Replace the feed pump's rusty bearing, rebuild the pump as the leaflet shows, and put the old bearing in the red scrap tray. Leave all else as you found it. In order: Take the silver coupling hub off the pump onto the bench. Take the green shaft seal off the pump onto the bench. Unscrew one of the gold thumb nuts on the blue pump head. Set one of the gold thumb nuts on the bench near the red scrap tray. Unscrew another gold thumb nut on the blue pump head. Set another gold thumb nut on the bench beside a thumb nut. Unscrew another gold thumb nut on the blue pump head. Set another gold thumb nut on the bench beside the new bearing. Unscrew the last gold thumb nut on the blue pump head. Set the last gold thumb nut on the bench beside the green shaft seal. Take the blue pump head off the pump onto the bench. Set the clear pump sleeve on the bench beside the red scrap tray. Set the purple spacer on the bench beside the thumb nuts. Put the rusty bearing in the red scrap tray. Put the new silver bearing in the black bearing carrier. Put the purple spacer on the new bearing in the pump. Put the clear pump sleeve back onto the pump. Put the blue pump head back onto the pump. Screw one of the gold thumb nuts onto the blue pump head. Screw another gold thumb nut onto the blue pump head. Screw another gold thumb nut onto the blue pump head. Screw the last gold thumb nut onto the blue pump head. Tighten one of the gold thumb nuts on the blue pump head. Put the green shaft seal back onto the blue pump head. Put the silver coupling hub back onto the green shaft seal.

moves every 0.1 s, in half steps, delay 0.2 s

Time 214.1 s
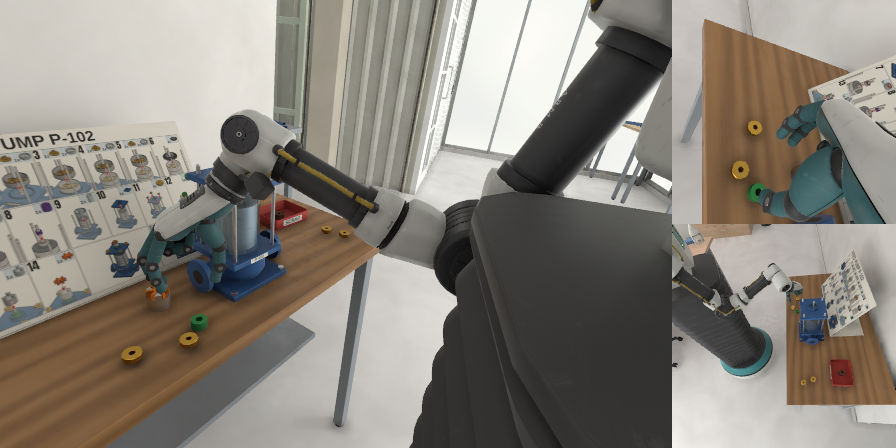C525 R454583364500600500408500462057t515511624i524583625m506583625r490540566l479539559e547550346

R500536497
R500522497
R503508497
hold
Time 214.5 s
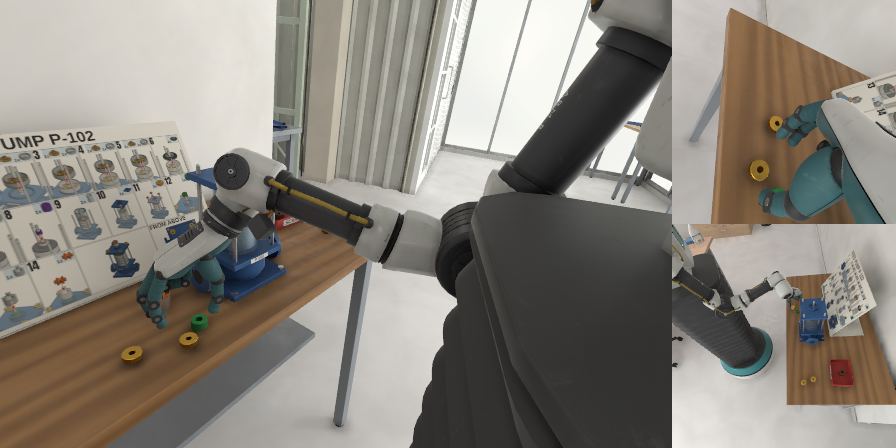C525 R454595362500600500411500455057t515511624i524583625m506583625r490540566l479539559e547550345

hold
hold
R498512499t500506500i500495500m500495500
R498526499500498500500
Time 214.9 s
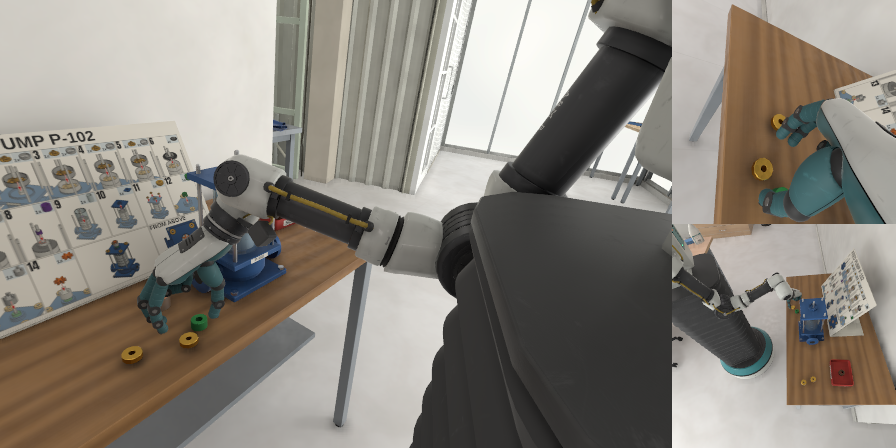C525 R454596362500600500411500455057t515511624i524583625m506583625r490540566l479539559e547550345

R498538499i500495500m500495500
R497540500t500499500i500499500m500499500
R498536499502500501500t500508500i499496500m500496500r500500499
R500524497t499503500i500497500m500497500r500501500
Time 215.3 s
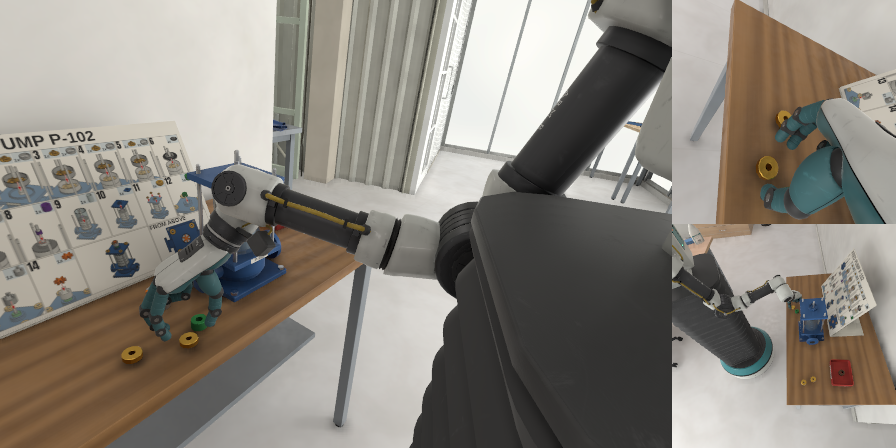C525 R454601362500600500411500454047t516516624i524578625m506578625r490540566l479539559e547550345

R503510497t500511499i499494499m500495499r500500499
Rt500498500i501500500m500500501r500500501
Ri500501500
Rt500494501
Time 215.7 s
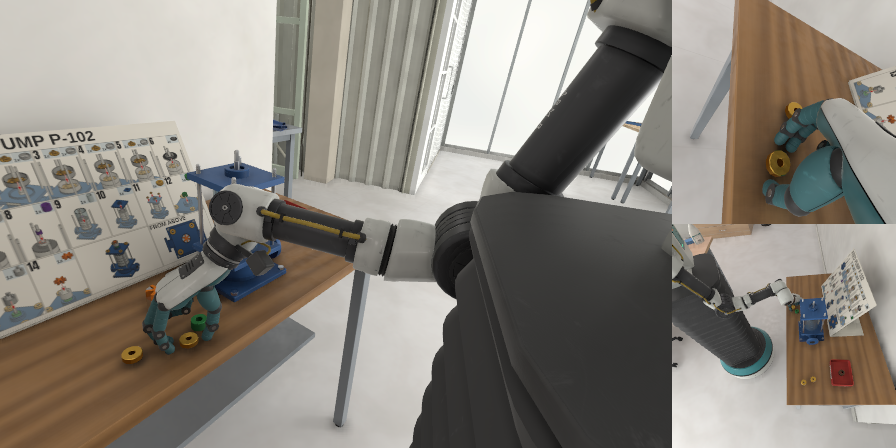C525 R453607362500600500411500454038t515521624i524574625m506574625r490540566l479539559e546550345

Rm500501500
Rt500499500
Rr500500499
R500500500
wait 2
Rt499500500
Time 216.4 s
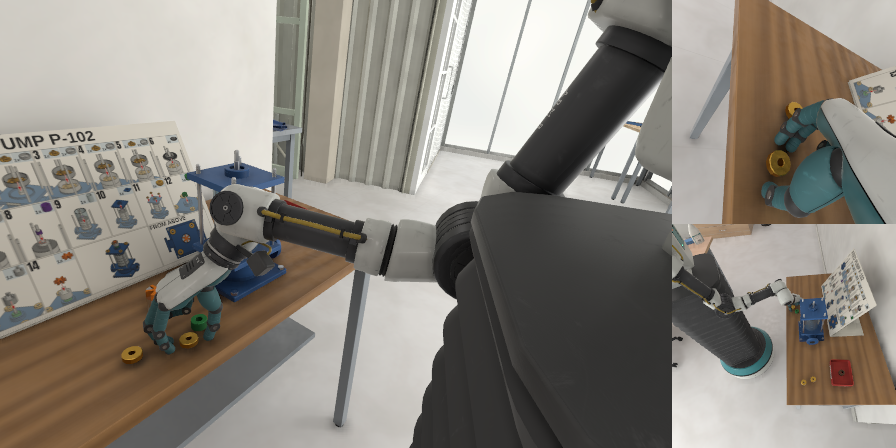C525 R453607362500600500411500454042t516518624i524575625m506575625r490540566l479539559e546550345

hold
Rt499501500m501500500
Rt499512500i500489500m500488500
R501500498500498500500
Rt500512500i500488500m500488500
R500500497500500500500t500510500i500495500
Rt500502499i500499499m500499499
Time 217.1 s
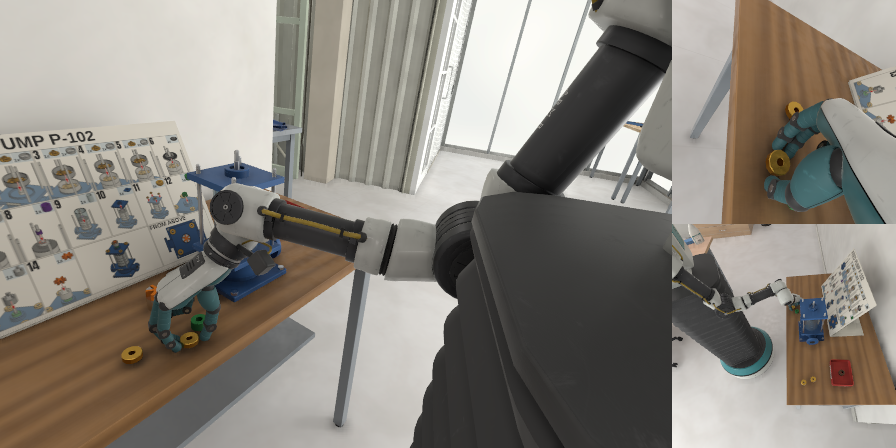C525 R454607362500600500411500454027t515525625i524567625m506566626r490540566l479539559e546549345

Rt501507498i499498499m500498498r500500499
Rt501512496i499495498m500495497r500500497l500500498
Rt502516496i499493499m500494498l501500497
R500494497t501514496i499493498r500500497
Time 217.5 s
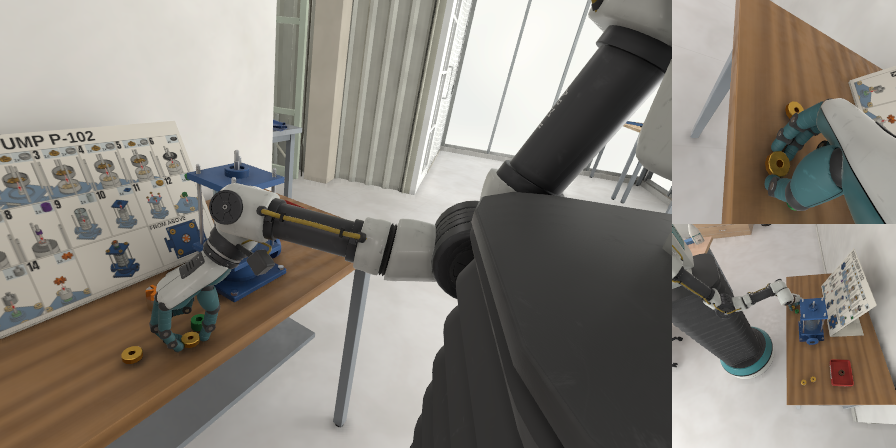C525 R454607362500600500411500454022t515526625i524564625m506563625r490540565l479539559e546549345

R500480497t501515496i499492498m499493498r500500497l501501497
R501460498499502502500r500500497
R504442501500506500500r500500497l500500498
R515428504500512500500r500501497l500500498
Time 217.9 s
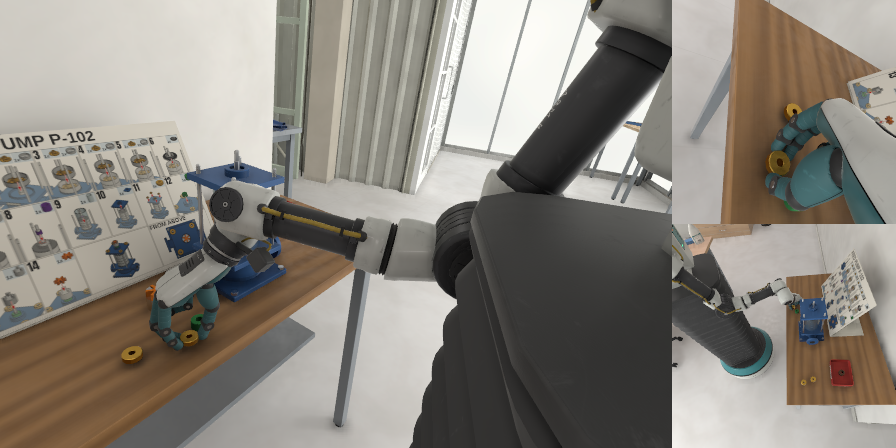C525 R453605362500600500411500454020t515528624i524564625m506563625r490540561l479540555e546550345

R528414510500516500500
R542406518500522500500
R553406527500528500500r500501498l500501498
R559412535500532500500
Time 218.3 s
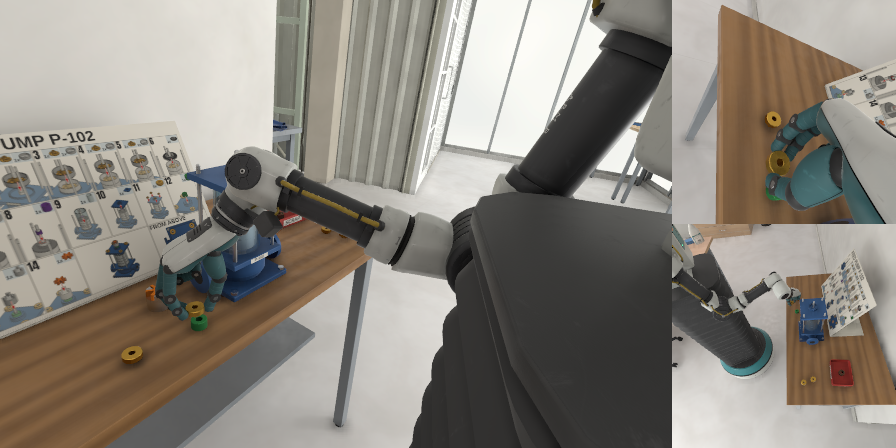C525 R457590364499600500408499462020t515528624i524563625m506562625r490541558l479540553e551551345

R560414543498534499500
R558418552498536499500r499501499l500501499
R553422561500536497500
R548426567501536498500
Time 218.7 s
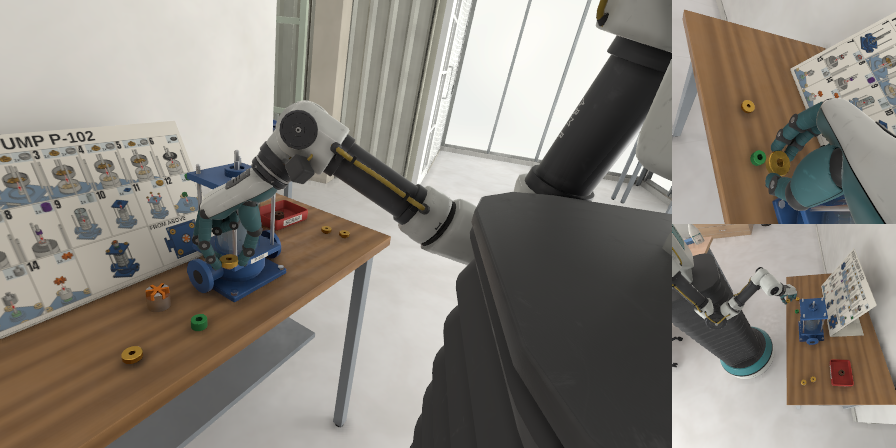C525 R469572371499600500401499484020t515528624i524563625m506562625r490542556l478541551e562551352

R542428575500538500500
R533432580498538499500
R522436587498536499500
R512442590501532498500
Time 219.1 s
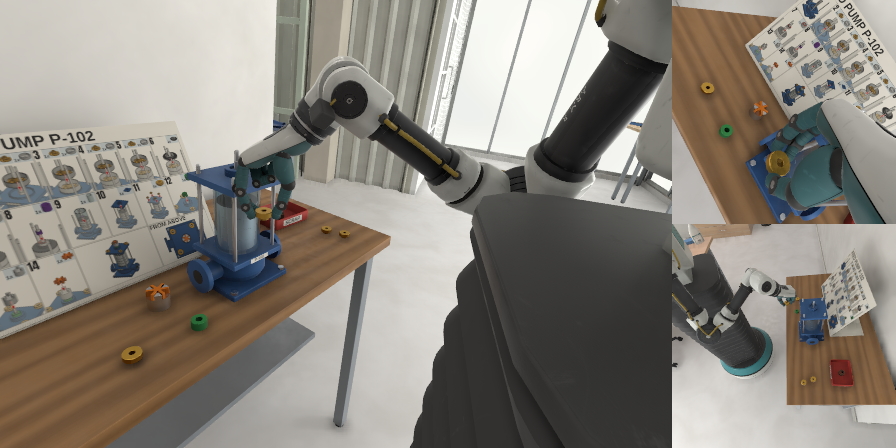C525 R479558386499600500400499510020t515528624i524563625m506562625r490542556l478542551e574545372

R501452588501528498500
R491460581500524500500
R485468573500520500500
R483480559500514500500
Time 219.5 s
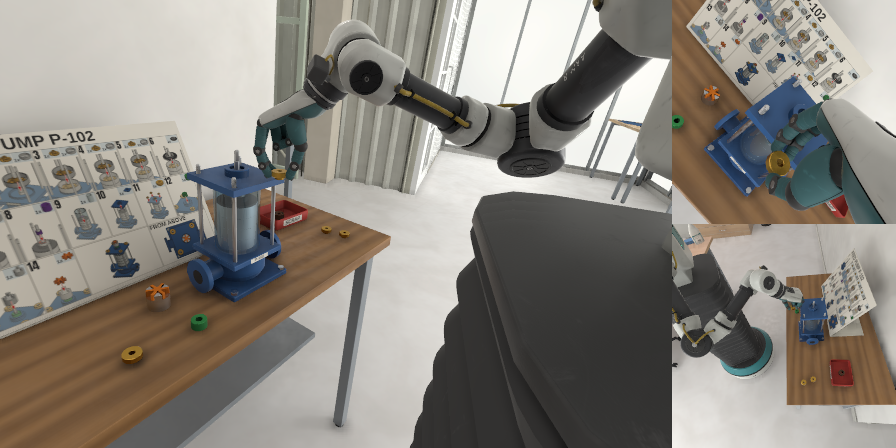C525 R481548405500600500405500531020t515528624i524563625m506562625r490542556l478542551e581524397

R482492547500510500500
R488502531
R494510513502502501500
R497510503
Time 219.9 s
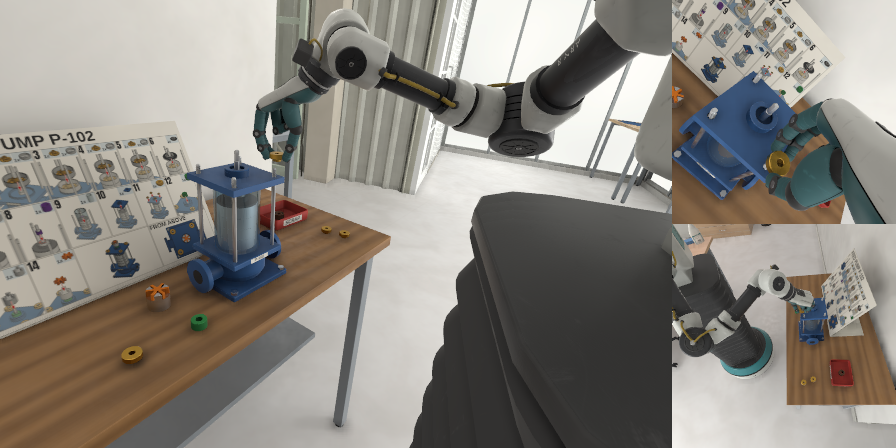C525 R477545416500600499408501540020t515528624i524563625m506562625r490542556l478542551e578518402

hold
hold
hold
hold
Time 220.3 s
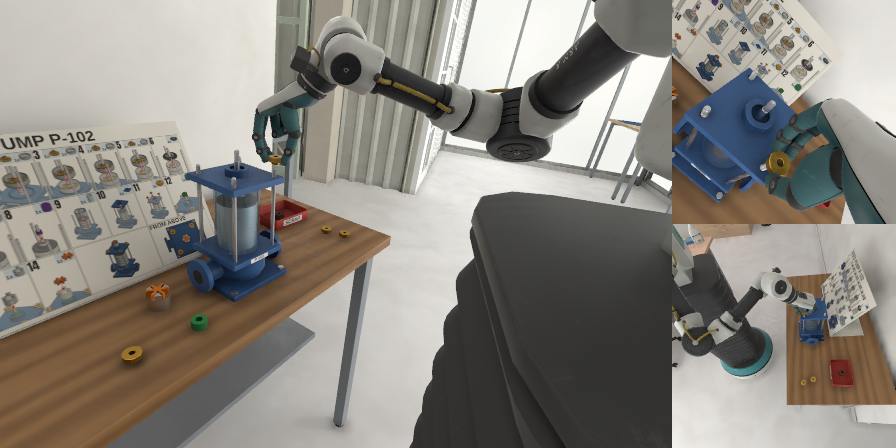C525 R477547418500600500408500540020t515528624i524563625m506562625r490542556l478542551e577520401

hold
R498496496
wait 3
R497500497
R497504497500500503500
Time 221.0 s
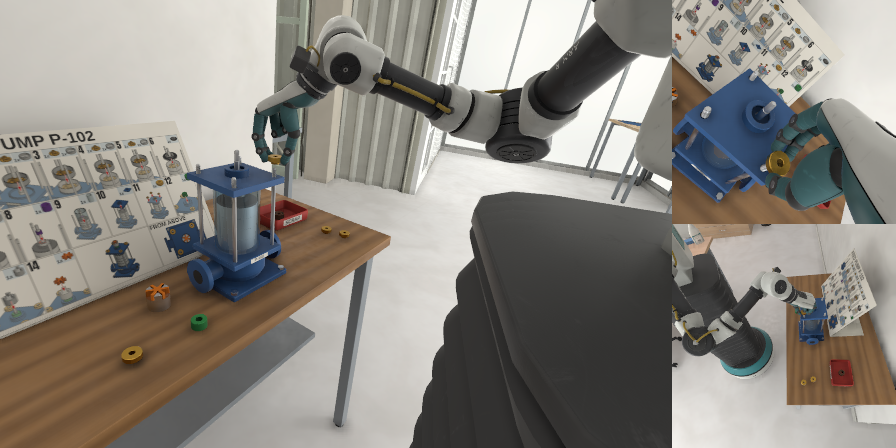C525 R477547417500600500408500540020t515528624i524563625m506562625r490542556l478542551e577520401

R497510497
R498512499
R500512497
R500512497
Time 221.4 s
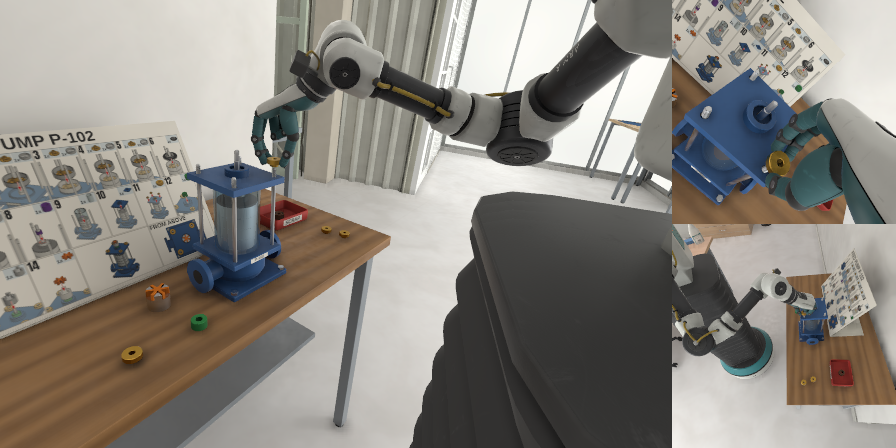C525 R476548417498600500408499540020t515528624i524563625m506562625r490542556l478542551e577521400

R500514497
R500512497500508500500
R500506497500542500500
R498500499500582500500
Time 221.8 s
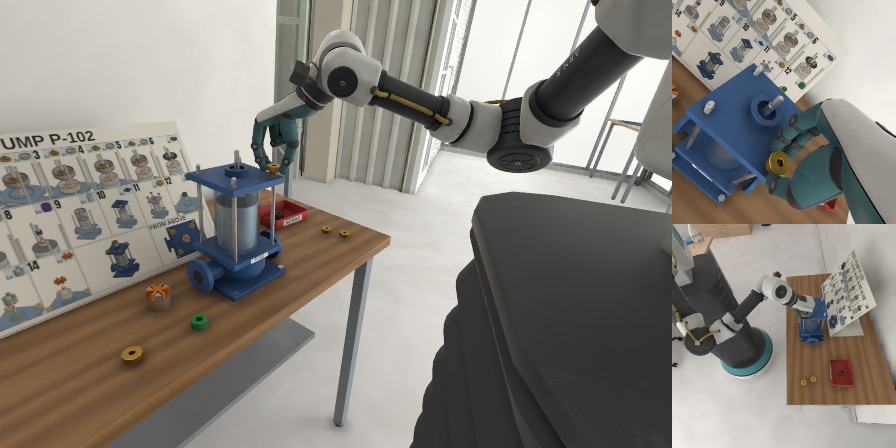C525 R477551418498600500409499540020t515528624i524563625m506562625r490542556l478542551e577523398

R497500500498606499500
R497500497498610499500
R498500496500576497500
hold
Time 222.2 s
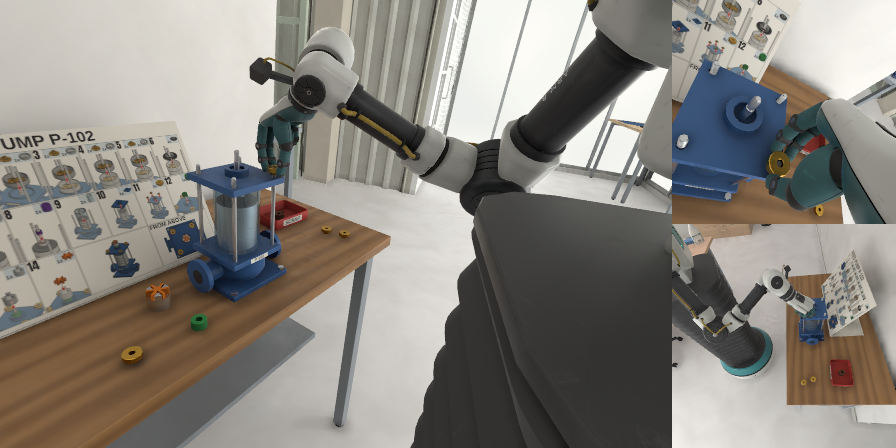C525 R477552418498600499444499583020t514527624i524562625m506562625r490542556l478542551e564538382

hold
R500498497500502500500
hold
hold
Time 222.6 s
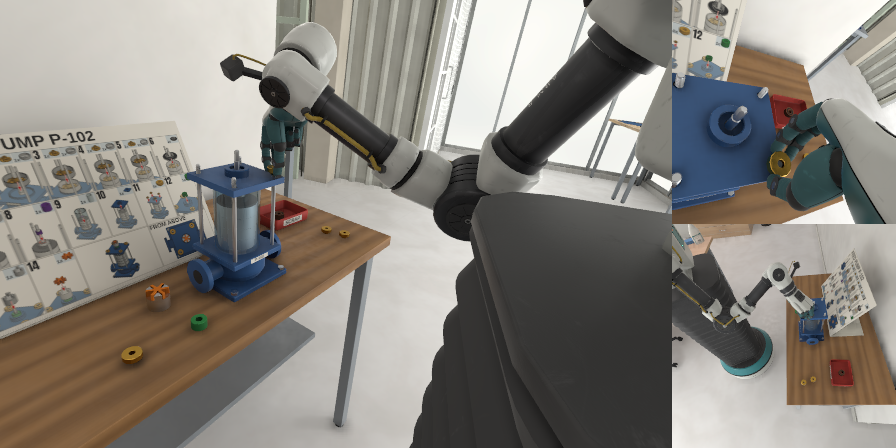C525 R477552417498600500465499594020t513528624i524562625m506562625r490542556l478542551e553543372

R498500499500498500500t502508499i499496499m500496499
R499500502t500501500i500499500m500499500
R497498510500500497500t500498500i500502500m500502500
R492498519t500497500i500504500m500505500
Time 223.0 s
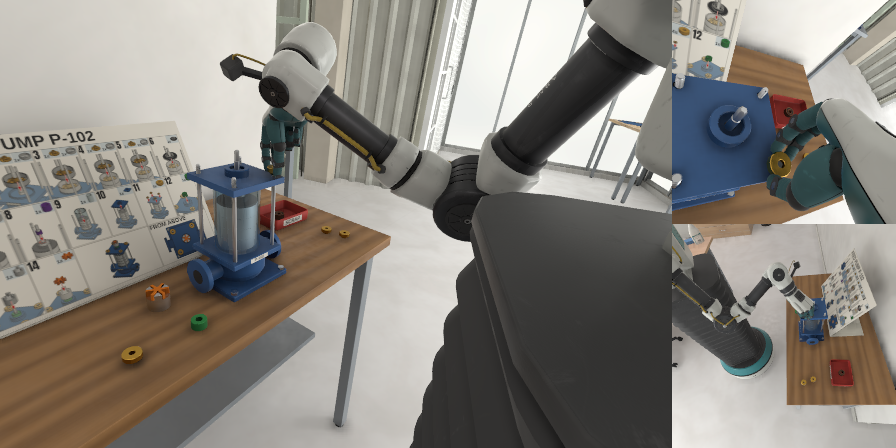C525 R476552418498600500465499594021t513527625i524562625m506562625r490542556l478542551e553543372

R478498521t501493499i500511500m500511500r500499502l500499501
R466498519501500498500t502495499i500511500m500511500r500499504l500499503
R466498526t504500499r500499507l501498506
R477498535t505506500r500499506
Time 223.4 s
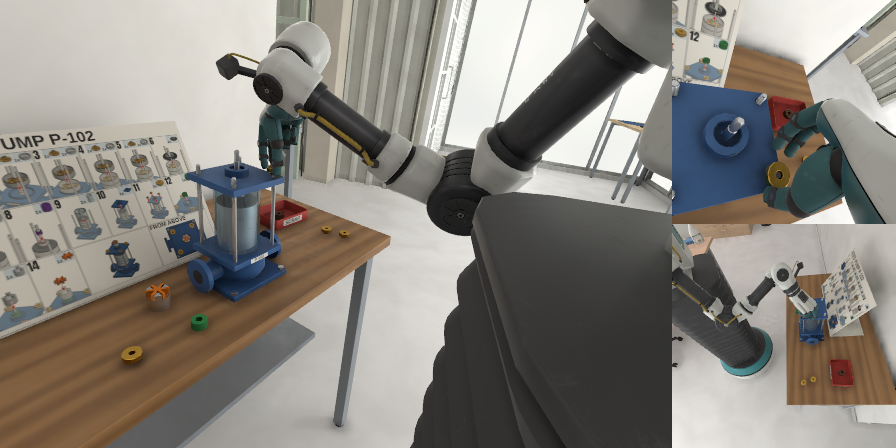C525 R474552420500600499465501594043t511513624i524570625m506570625r490541557l478541551e551541374

R499496540t502511500r500499504l500500502
R519496536t499513499m501500500r500500502l500500502
R539496521t495510499r500500502l501499502
R547496502t492506499r500500502l501499503
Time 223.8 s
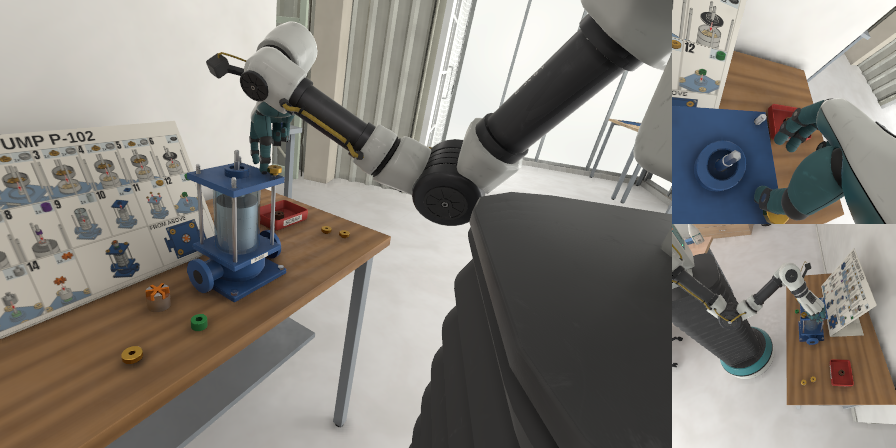C525 R470552427500600499465501594047t522513624i524575625m506575625r490540564l478540556e546539376

R540496479t491500500
R523496462t494496501
R498496458t499496501
R479496462t501496501
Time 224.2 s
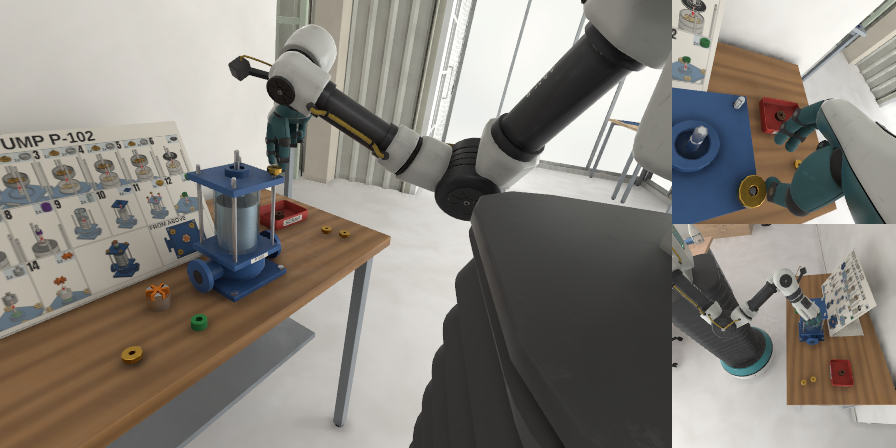C525 R478552428500600500465500594037t515523623i524575625m507575625r490540566l479539559e555538380

R462496480t504496501
R456498498t507498501
R461498520t509503501
R475498534t509509500
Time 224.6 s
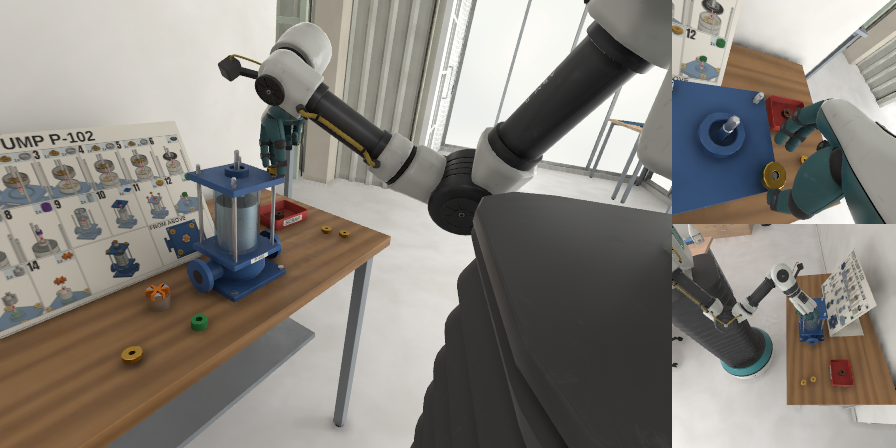C525 R475552421501600500465501594048t508512624i524575625m507575625r490540566l479539560e551541374

R499496543t505512500
R520496539t500512499
R538496520t497507499
R542496498t496502499
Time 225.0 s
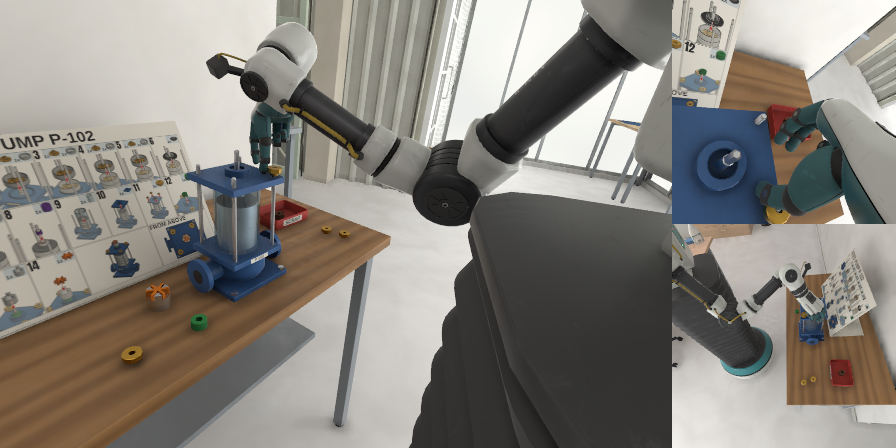C525 R470552427500600499465501594042t522518625i524575625m507575625r490540566l479539560e546539375

R536494478t496499500
R522496464t496496500
R498496458t497493501
R479498460t500491501
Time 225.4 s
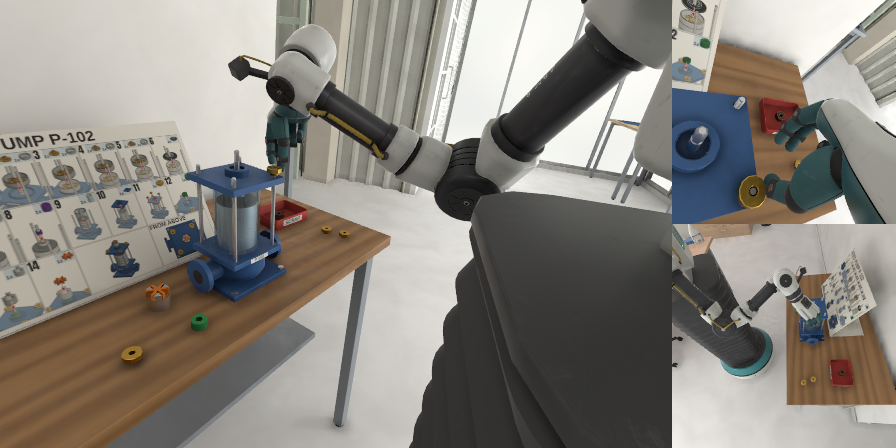C525 R478552427500600500465500594034t516526623i524575625m507575625r490540566l479539560e555538380

R463498475t502491501
R455498495t507494501
R459498519t509500501
R474498535t509506501
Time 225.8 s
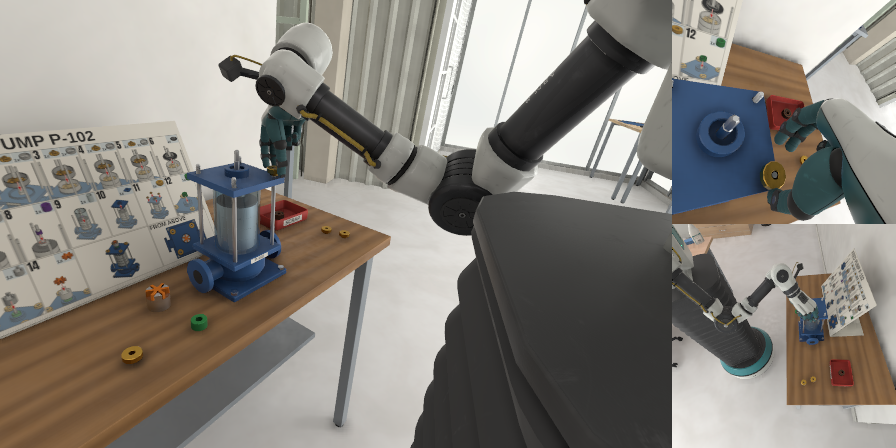C525 R475552421500600500465501594047t508513624i524575625m507575625r490540566l479539560e551541374

R496496543t506510500
R520496539t501512500
R536496522t497511499
R546496501t493506500
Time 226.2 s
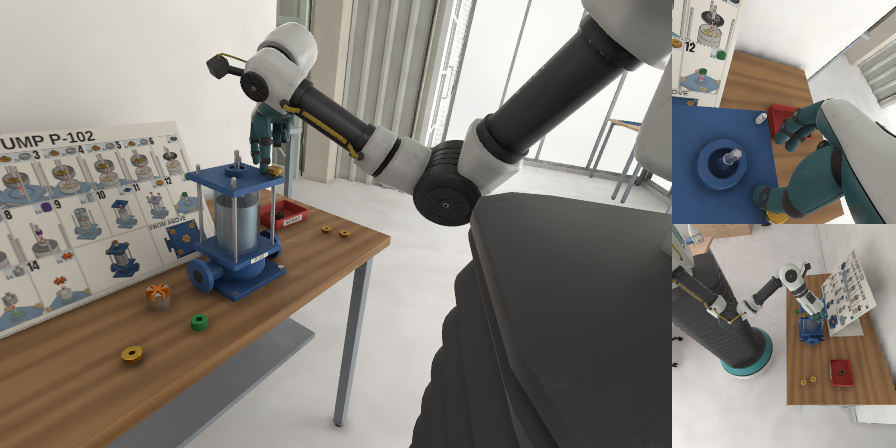C525 R470552427500600499465501594047t523513625i524575625m507575625r490540566l479539560e546539375

R539496477t491500500
R525498463t492495500
R498498458t495493501
R477498461t498492501
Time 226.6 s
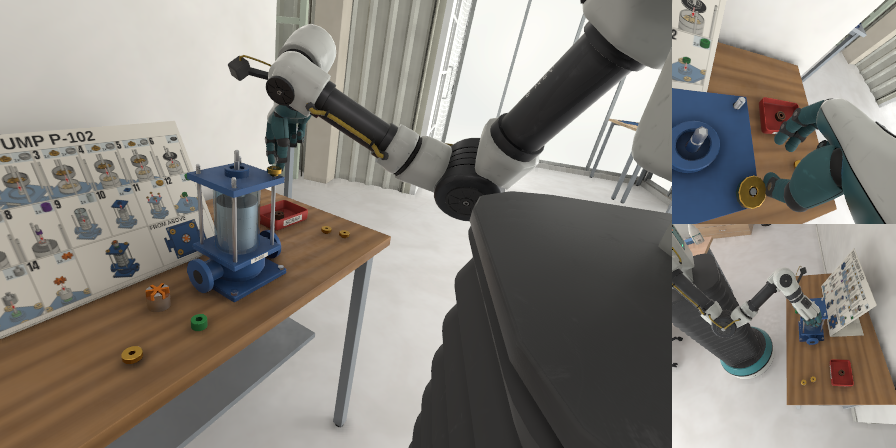C525 R478552427500600500465500594033t516527624i524575625m507575625r490540566l479539560e555538380

R462496477t501493501
R457498496t506495501
R461498520t509500501
R474498535t510506500
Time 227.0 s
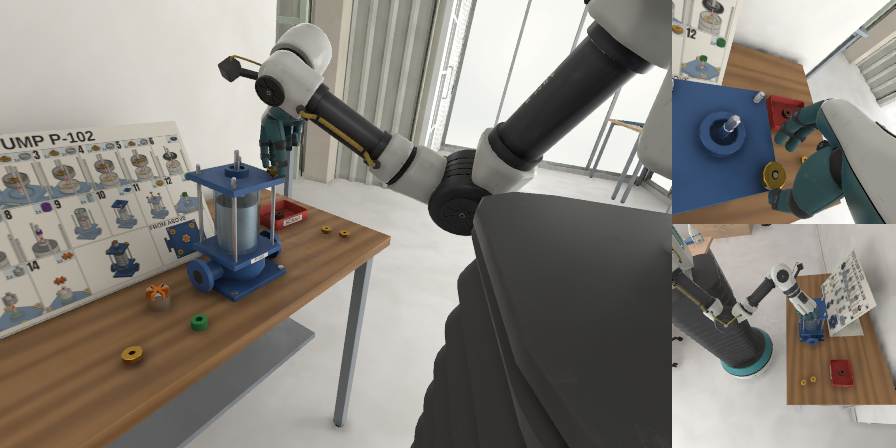C525 R475552421501600500465501594047t506513624i524575625m507575625r490540566l479539560e551541374

R496496543t507512500
R519496541t502514499
R538496523t497511499
R546496501t493507499
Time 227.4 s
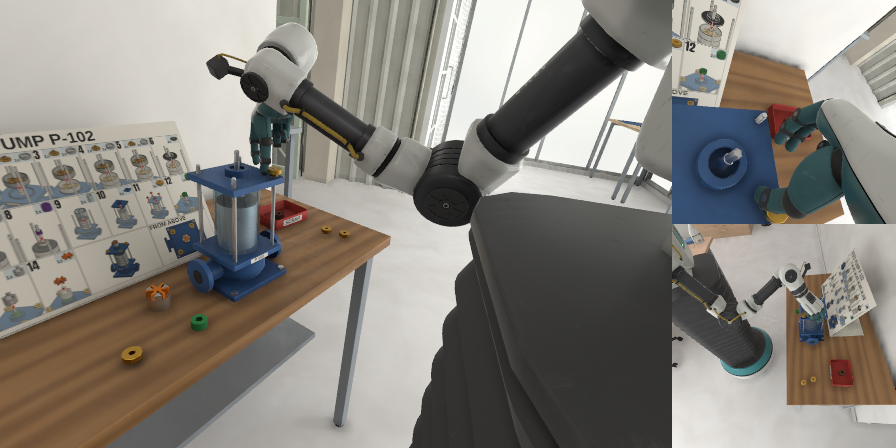C525 R470552426500600499465501594047t523513625i524575625m507575625r490540566l479539560e546539375

R539496477t493501500
R522496464t494497500
R498496458t496495501
R476496463t499494501
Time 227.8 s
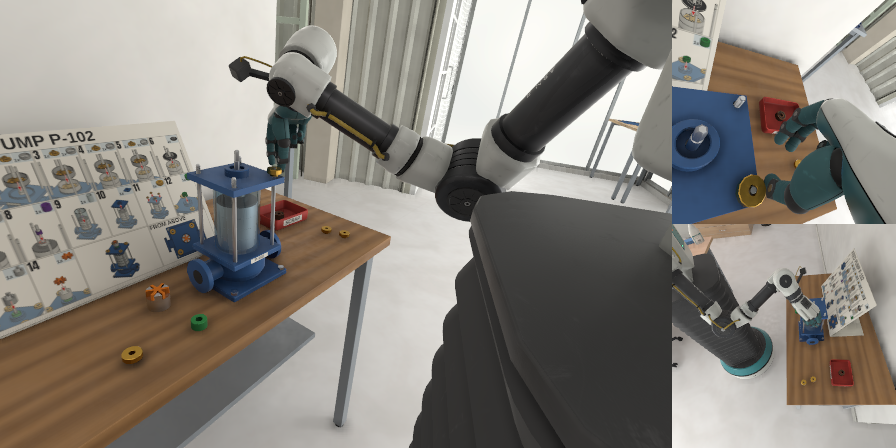C525 R478552427500600500465500594035t516526623i524575625m507575625r490540566l479539560e555538380

R462498477t502493501
R454498496t507494501
R459498519t510500501
R474498535t511507501
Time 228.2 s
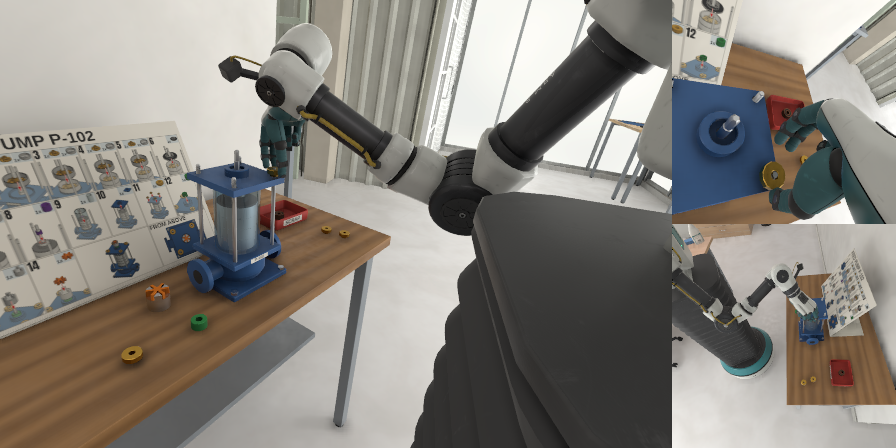C525 R475552421501600500465501594046t506514624i524575625m507575625r490540566l479539560e551541374

R498496544t507511500
R519496541t501513499
R538496523t497511499
R546496501t493506499
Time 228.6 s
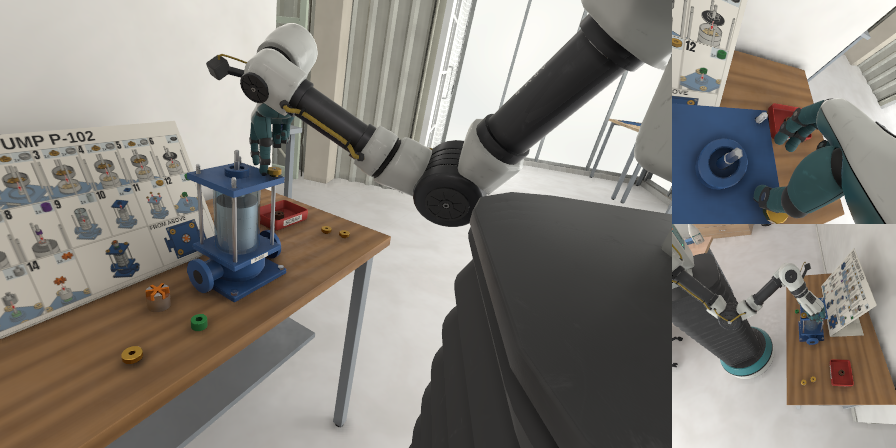C525 R470553427500600499465501594046t523515625i524575625m507575625r490540566l479539560e546539375

R542496477t494500500
R527496460t495496501
R503496446t497495501
R485496442t498495501
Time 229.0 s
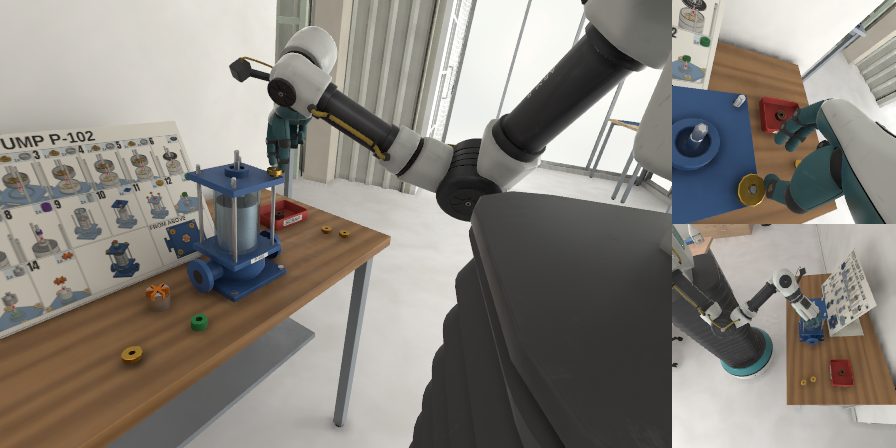C525 R479553427500600500465500594035t516525623i524575625m507575625r490540566l479539560e555538380

R483498458t500495500
Rt501497500
Rt502499500
hold
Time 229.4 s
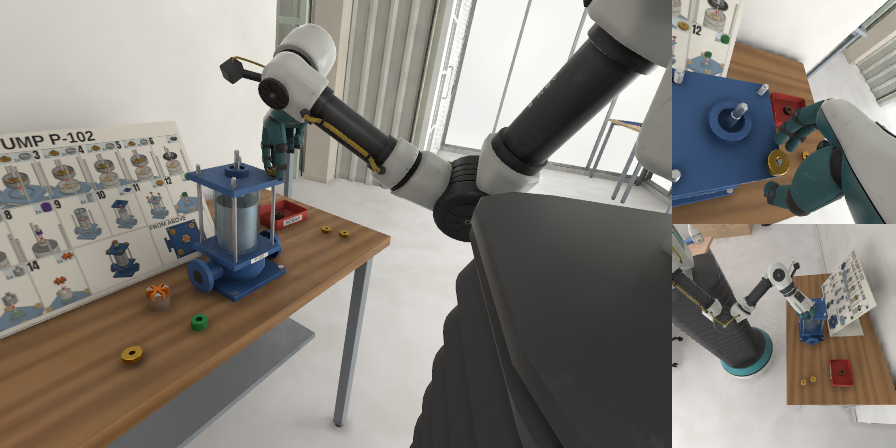C525 R477552417500600500465500594041t513519624i524575625m507575625r490540566l479539560e553543372

hold
hold
R495496509
R488498521
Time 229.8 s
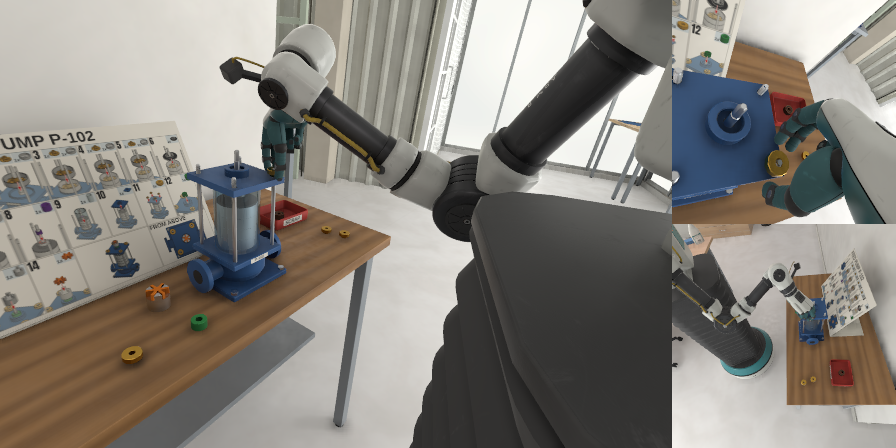C525 R477553418500600500465500594042t515518624i524575625m507575625r490540566l479539560e553543372

R475498521
R466498514
R467498522t501506500
R478498534t502511500
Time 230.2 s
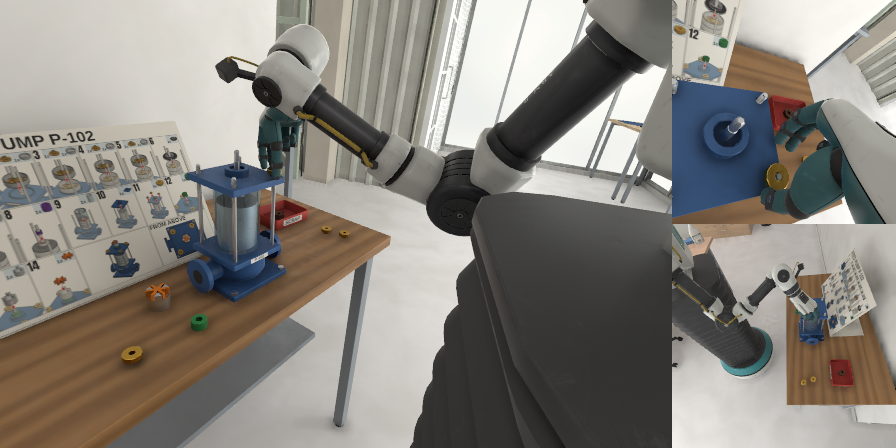C525 R475553421501600499465501594047t514513625i524575625m507575625r490540566l479539560e550541373

R500496541t500513499
R521496538t497514499
R538496520t494509499
R544496497t496504499
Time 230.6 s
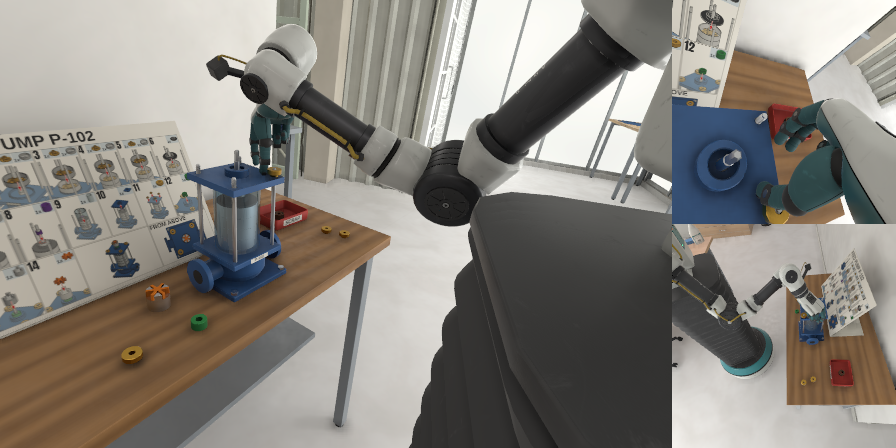C525 R470553427500600499465501594041t520519625i524575625m507575625r490540566l479539560e546539376

R536496475t498499500
R520496462t500495500
R497496459t501494501
R478498464t502494501
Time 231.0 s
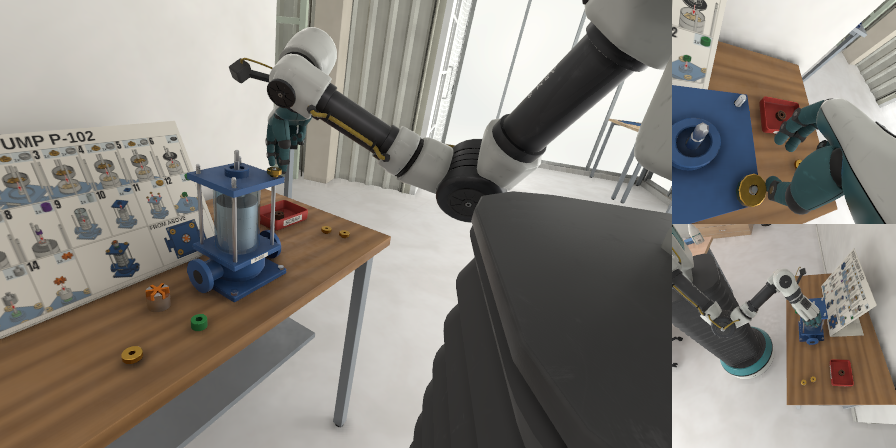C525 R478553427500600500465500594036t514524624i524575625m507575625r490540566l479539560e555539380

R462498477t504494501
R455498495t507498501
R461498517t509503500
R474498535t508508500
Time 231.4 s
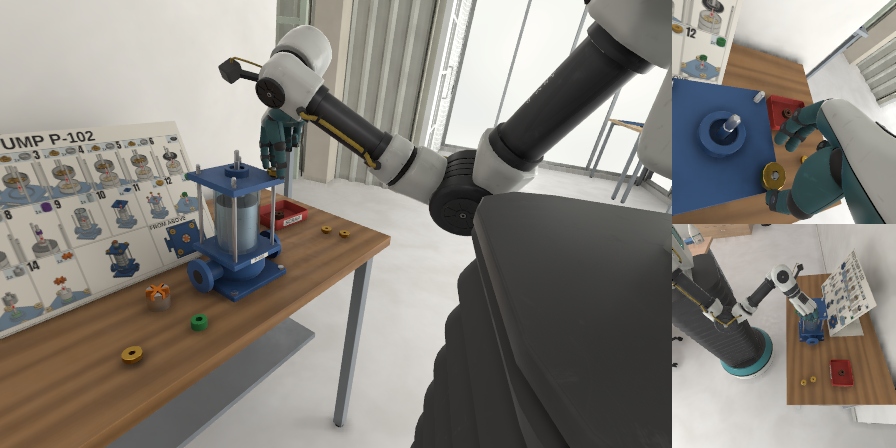C525 R475553421500600500465500594048t509512624i524575625m507575625r490540566l479539560e551541374

R494498552t504511499
R516498554t500511499
R543496532t497507499
R560496505
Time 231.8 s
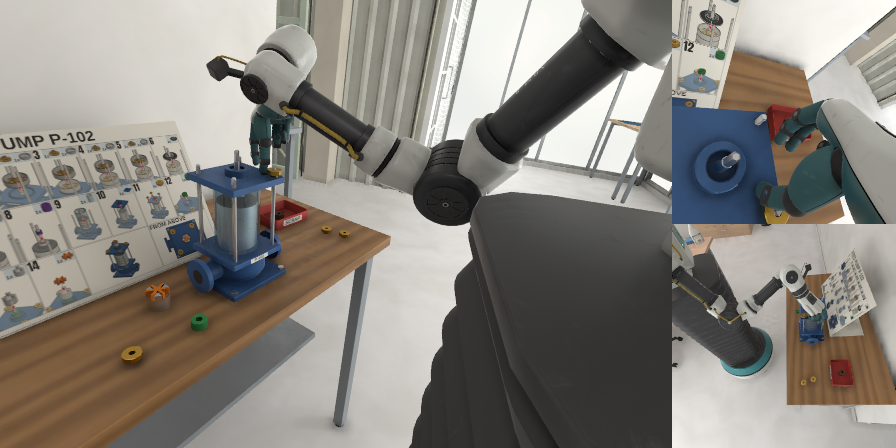C525 R470553428500600499465501594046t522514625i524575625m507575625r490540566l479539560e546539376

R560496477t488513500
R536496446t494501500
R499496435t496497500
R472496436
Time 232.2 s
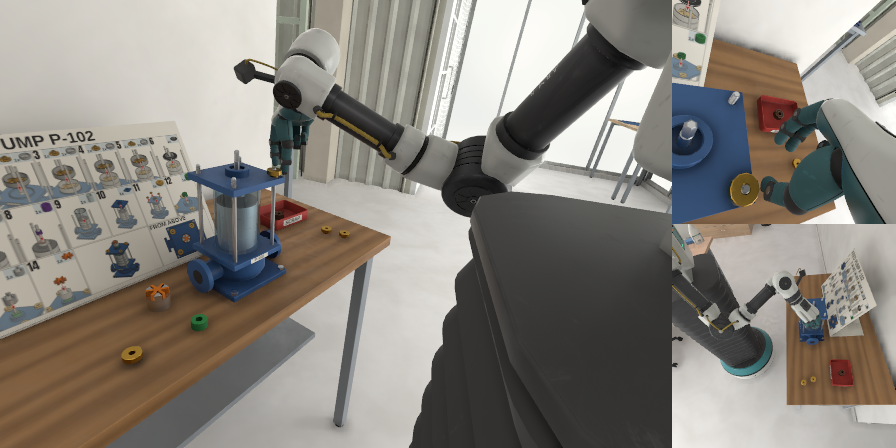C525 R480553428500600500465500594037t518523624i524575625m507575625r490540566l479539560e558538382

R471496459
hold
hold
R504498501t500499501
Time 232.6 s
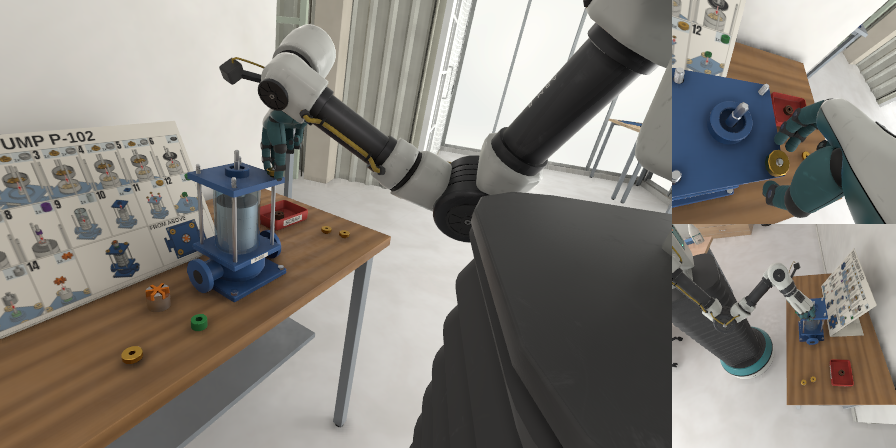C525 R477553417500600500465500594041t515519624i524575625m507575625r490540566l479539560e553543372

hold
hold
hold
R499498494
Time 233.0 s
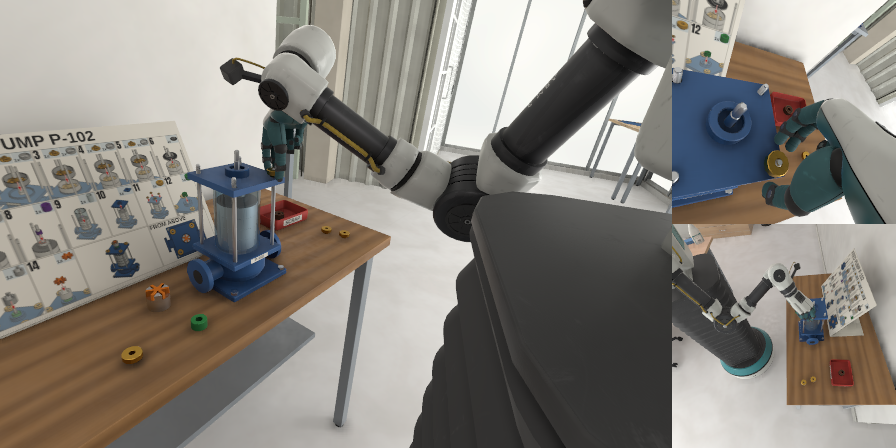C525 R477553418500600500465500594042t515518625i524575625m507575625r490540566l479539560e553543372

hold
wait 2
Ri499500500
hold
hold
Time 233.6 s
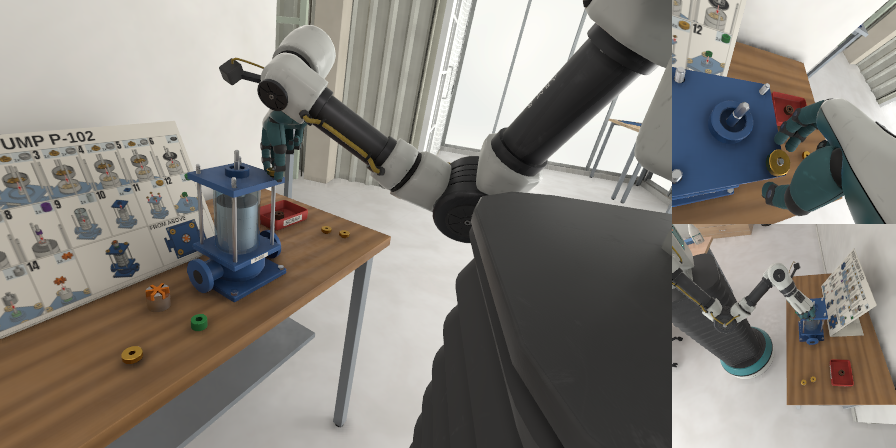C525 R477553417500600500465500594042t515518625i523575625m507575625r490540566l479539560e553543371

R501496498
R501484498
R500468497
R497450495500496500500
R493440487500490500500i501500500
R483442471500482500500
